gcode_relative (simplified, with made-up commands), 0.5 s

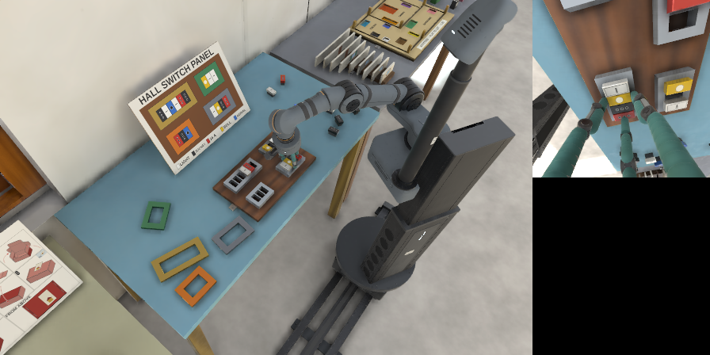R 239 458 1004, 15 -24 -96, 52 84 -13, 51. Base. Camera -592 906 2219, 53 -22 -82, -36 -93 1

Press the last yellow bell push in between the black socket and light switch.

G91 G1 X-1.0 Y2.0 Z15.7 A0.8 B0.3 C0.3 S61.4
